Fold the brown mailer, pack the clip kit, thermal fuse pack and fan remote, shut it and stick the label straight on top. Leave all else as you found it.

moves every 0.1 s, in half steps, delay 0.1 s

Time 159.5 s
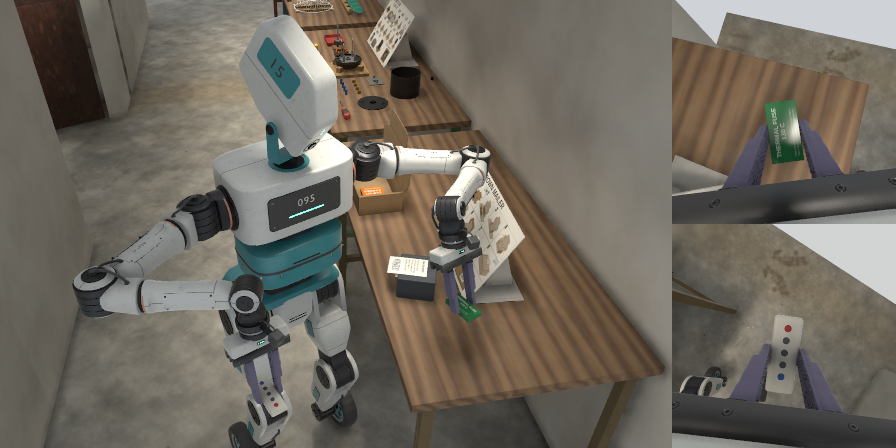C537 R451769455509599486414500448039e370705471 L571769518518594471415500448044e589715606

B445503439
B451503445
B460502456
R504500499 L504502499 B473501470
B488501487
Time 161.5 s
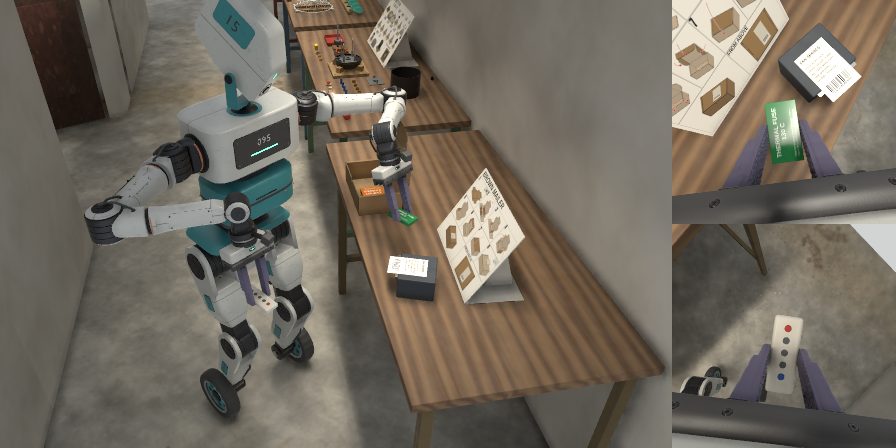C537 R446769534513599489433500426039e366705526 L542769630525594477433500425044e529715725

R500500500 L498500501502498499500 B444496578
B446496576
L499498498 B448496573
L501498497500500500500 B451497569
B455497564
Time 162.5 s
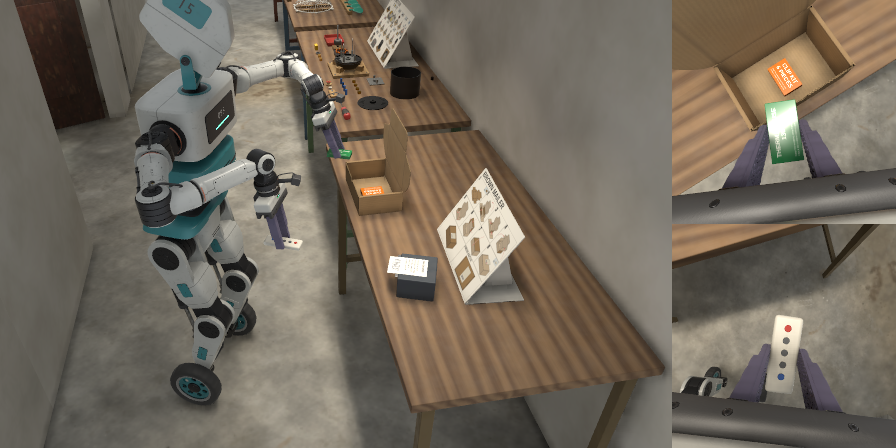C537 R455769587517599496475500403039e386705542 L495768716533594492477500403044e446715791

R501500497 B487500519
L503500497 B493500510
R499500498
hold
hold
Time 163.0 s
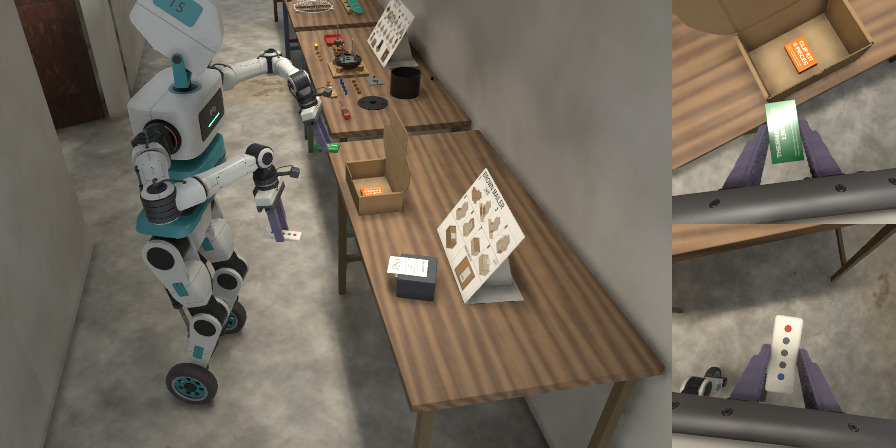C537 R454769593517598497481500402039e387705544 L486769725534594494483500401044e433715797

R501500502
hold
hold
hold
B503500504
B511500516
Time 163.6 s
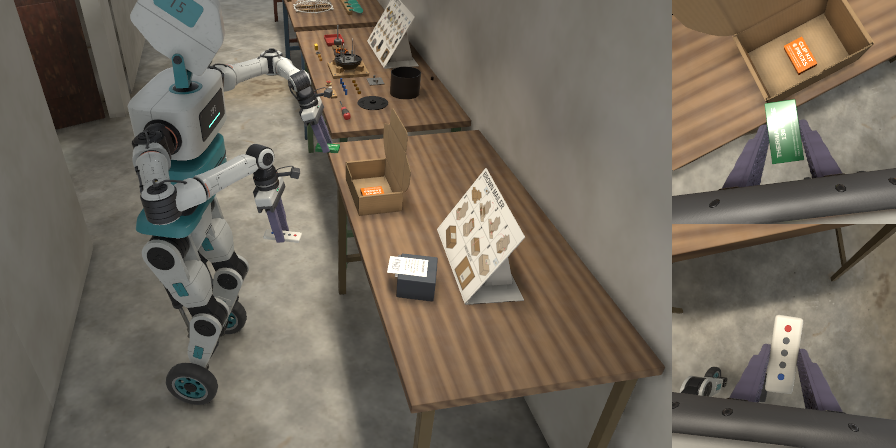C537 R454769593517599497481500402039e388705544 L486769725534594494483500401044e433715797

B523501533
R505502502 L503502503 B533501548
B541502559
B545503565
B545503566
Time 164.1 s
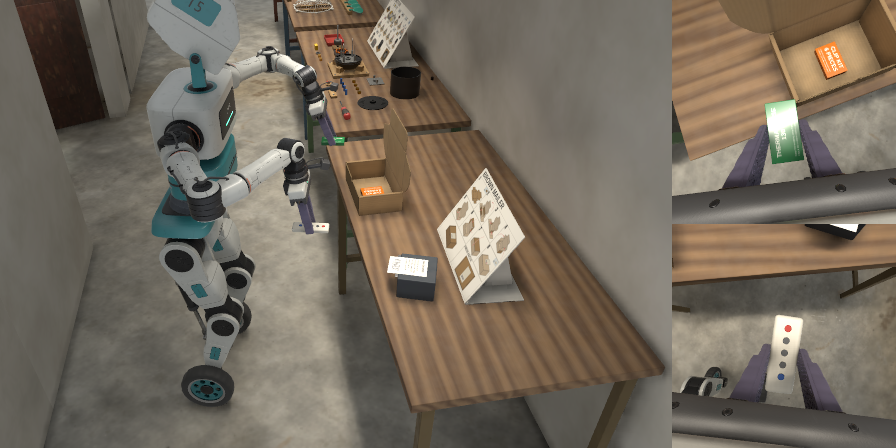C537 R479769606517599500495500400039e420705547 L492768740534594499497500400044e429715804

R501498502 B542502561
L498500501 B535502552
B526501539
R497498499 L497498499 B515501523
R497498497 L499498496
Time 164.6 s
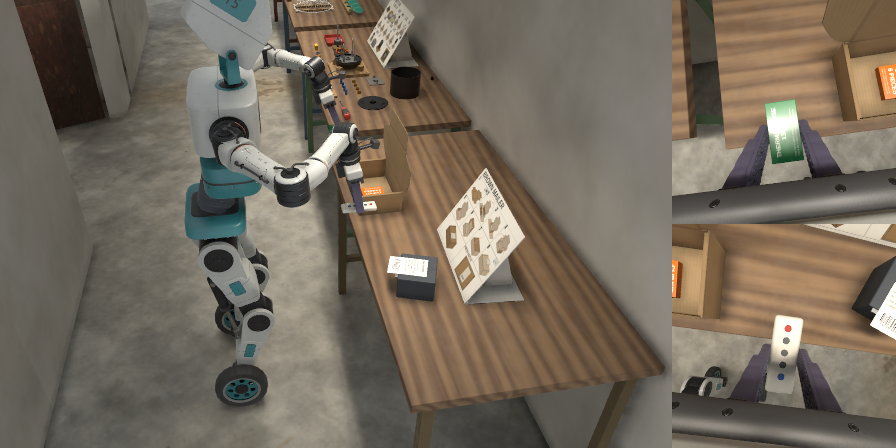C537 R513769631516599503517500401039e468705562 L497769766533594506518500402044e422715814

R496500495
hold
R500500500
hold
hold
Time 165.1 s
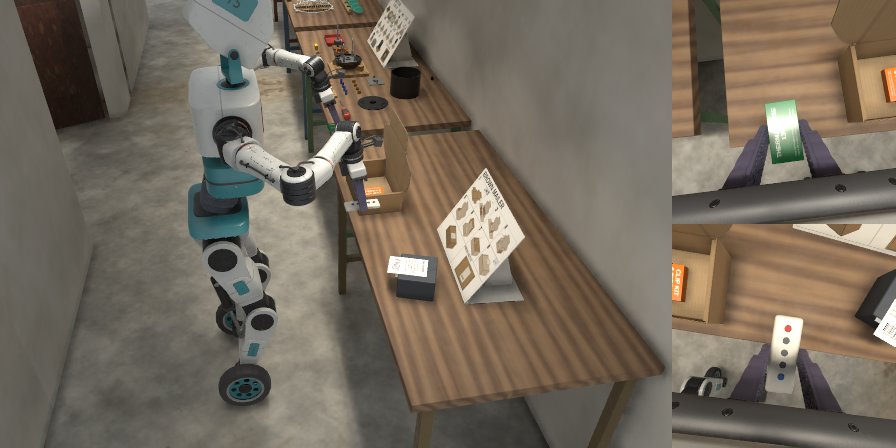C537 R514769632517598504518500402039e470705563 L497769767533594507519500402044e422715815

hold
L525508456
L551518411
L559522393500502500500
L557520394
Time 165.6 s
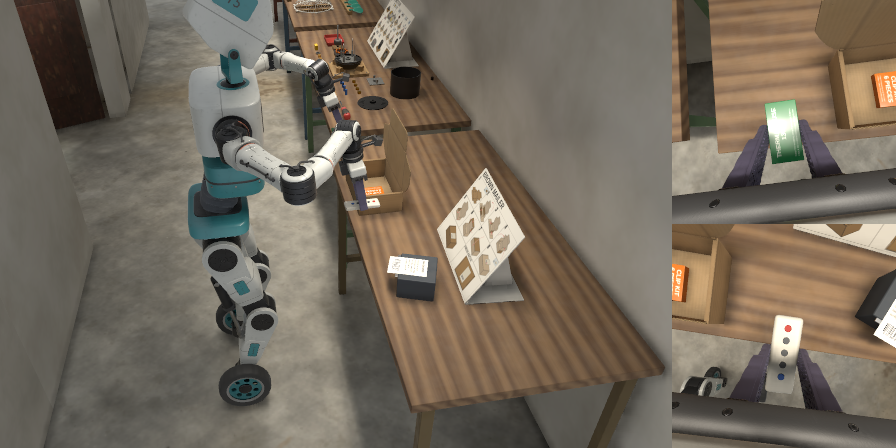C537 R514769633517598503518500402039e470705563 L503771757533594507519500402044e433717810

L556520396499502498500
L558522397
L555532401
L550544409499502498500
L535562437
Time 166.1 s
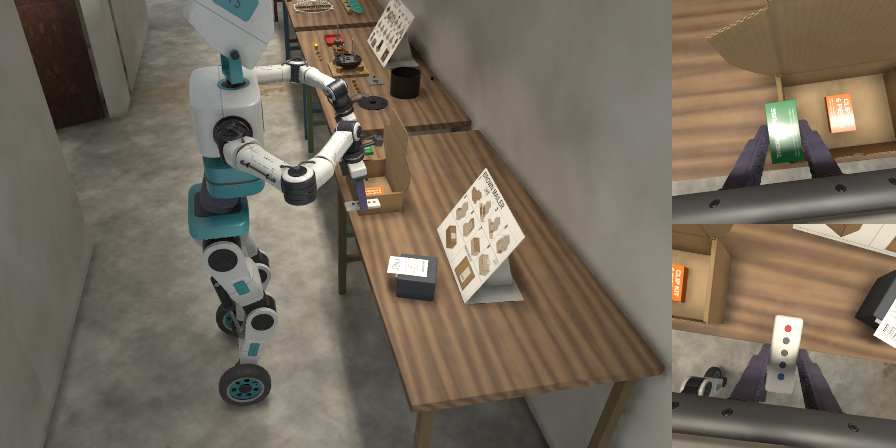C537 R514769633517599503518500402039e470705563 L520779726533594507518501402044e461724784

L520576464
L509584486
L503584497
L500566500
L498544501
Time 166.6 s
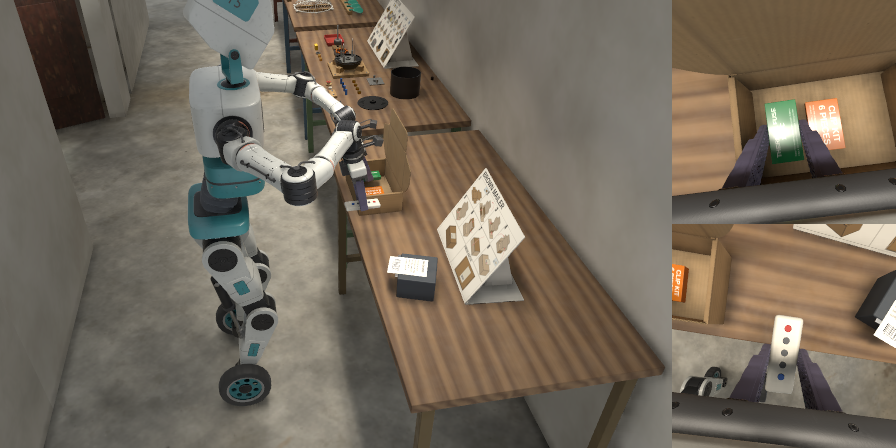C537 R514769633517598503518500402039e470705563 L524798719534594506517501402044e462732779

L498522501
L501506502500500500510
L501498502500500500509
hold
hold
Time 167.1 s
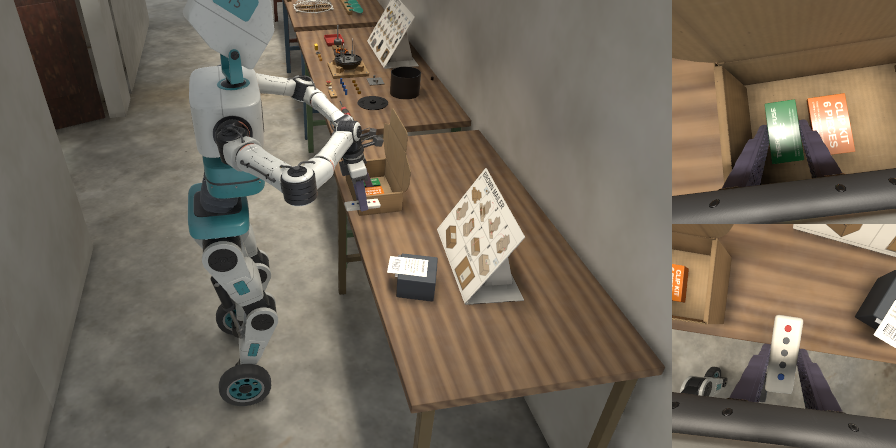C537 R514769633517599503518500402039e470705563 L524804719534594506517500402044e461734779

hold
hold
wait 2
R515508550 L502460499
R529518600 L502420499
R535520622 L501406502
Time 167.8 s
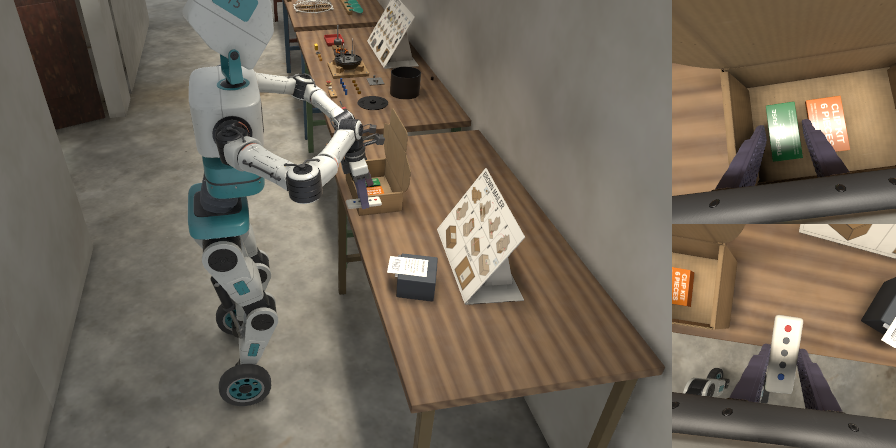C537 R516770640517599504518500402039e474705566 L524797719534594506517500402053e462733779

R534520620 L496410506
R534518618 L476422527500500504500
R534522618e551506607 L458440557498500507500
R533530616501502497500e541510609 L442458583497500510500
R529542607e530520604 L430474596498498512500
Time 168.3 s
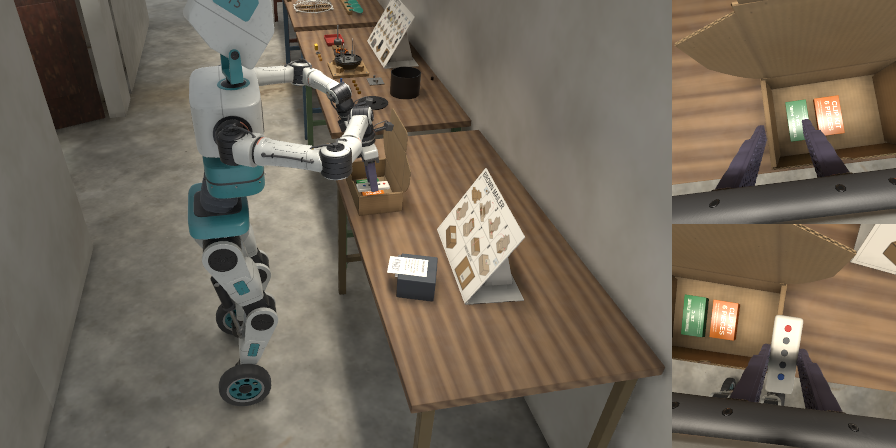C537 R526776673516599503518500402039e494706595 L518777728531595505517500401053e460722786

R522562577e517528575 L428480601498498512500
R515578544 L428482601498500512500
R507586519 L426480600499500513500
R502586506 L429480597501498513500
R500570500 L444486576500498511500
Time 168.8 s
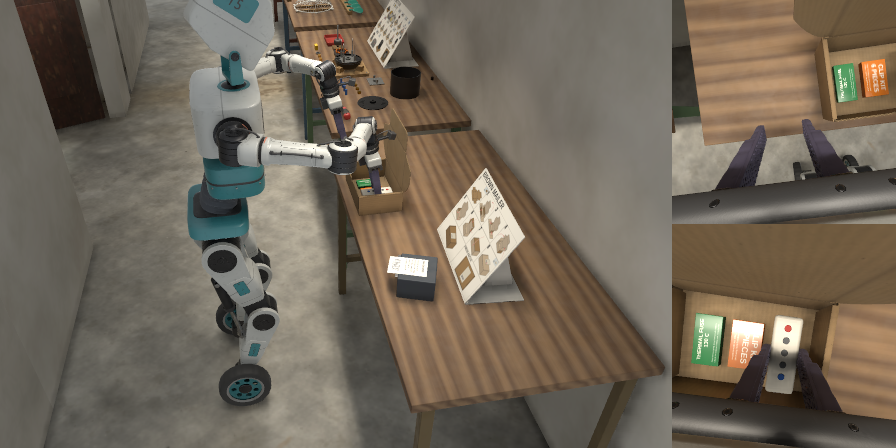C537 R530796687517599503517500401039e498715614 L498770755521598503518499402053e438718807

R500546500 L464492551
R501522497 L482498526500500504500
R501506497500500500510
R500500500500500500509
hold
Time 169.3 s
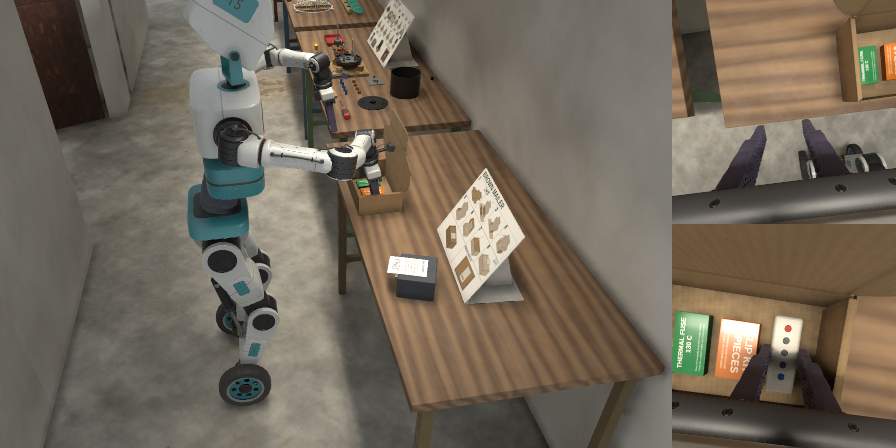C537 R530804687517598503517500401039e497720615 L491769765517598503518500402053e426716813

hold
hold
hold
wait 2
R500458500 L509492496489470504500
R500414500 L520486490477440511497
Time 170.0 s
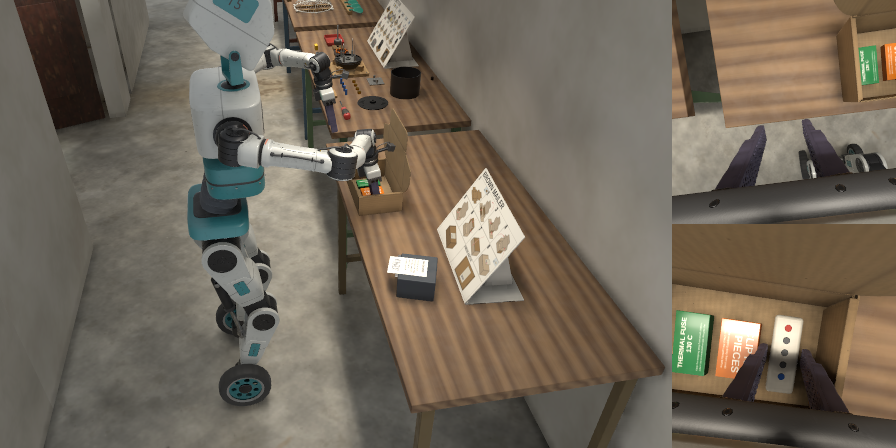C537 R530804687517598503517500401048e497720615 L491769765517598503519500402053e426716813

R502398499 L525484486473432513500
R500402496501504502500 L525484488473430513500
R504402477501526504500 L525482488472430511500
R507404458505552507497 L527482487472430511497
R511406440508578510500 L528482485475432512500
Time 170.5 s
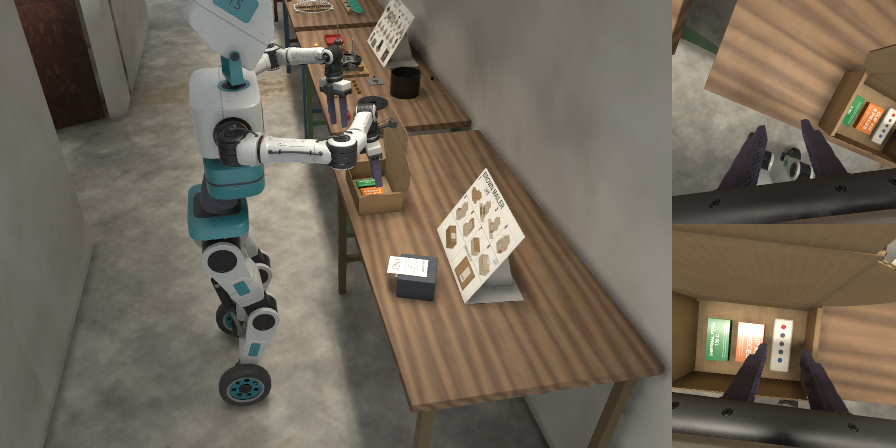C537 R530779685517599503509501400048e498708612 L497764762509599486573484434050e431716811

R518410431511594511500 L529482486475432512500
R529418437511598511500 L529482486472430511500
R542428453509598512500 L528482489472430511497
R564444477506596510500 L529484491475436514500e498498501
R582458496504590509500 L526486490477440518500e506496498
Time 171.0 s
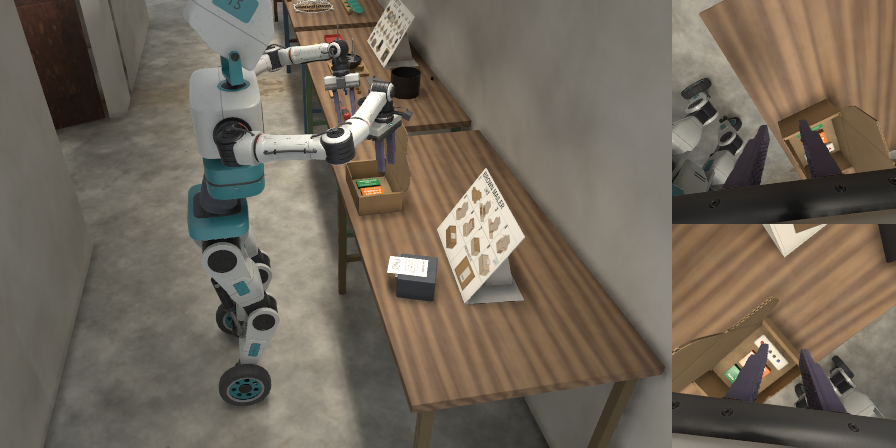C537 R539753669507600501424506435045e496697606 L506759758514593467599487504044e432717811

R579472505501574508500 L526486490475442525500e511494496
R561482508501554504500 L523484489475442534500e522494489
R537492507500530500500 L525482486474442538500e528496485
R516498502499510498500 L525482486472442539500e528500485
R504502500499502498500 L525482488473442541500e522506485
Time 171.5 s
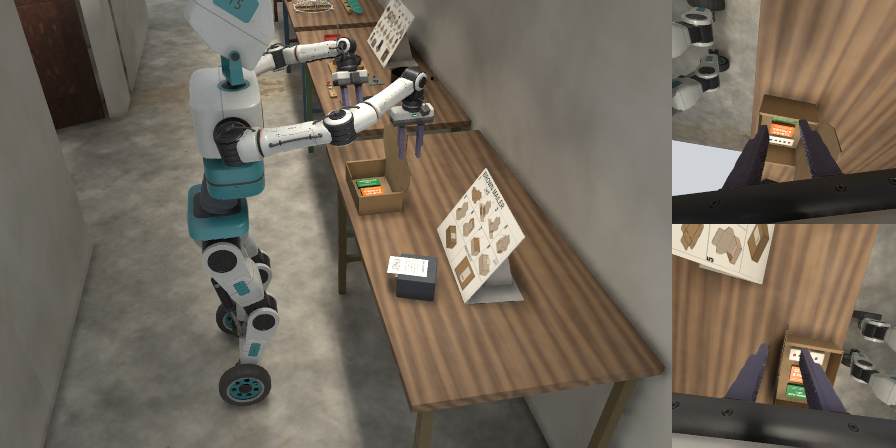C537 R554747670501600501402501483045e497695622 L513754754510587452580522556044e438716807

L527482487475442540500e518504486
L526482485474440538500e514500492
L527484487474440538500
L530482488472442539500
L532480488472442539500
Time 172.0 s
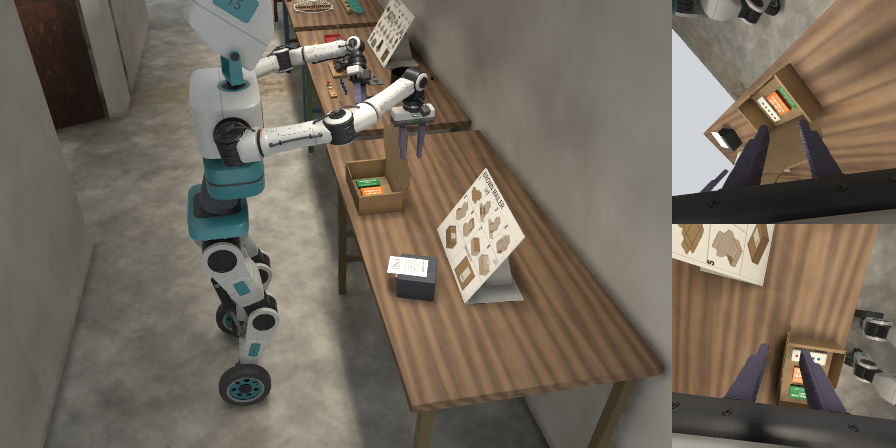C537 R555748670502600501401502483045e497695622 L520750751510577437531558576044e441717805

L529482486475446544500
L527484487475452551500
L525484488476456554500
L525484488476460559500
L525482488474462560500
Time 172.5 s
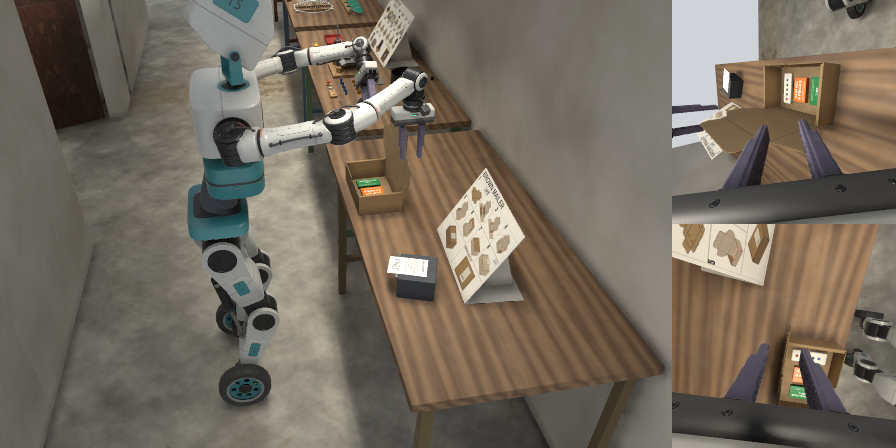C537 R555747670502600501402502483045e497694622 L528744747511564424459573555044e449716800

L525482486474462560500
L525482488477462561500
L527482487475464562500
L529482486474462560500
L529484486474462560500
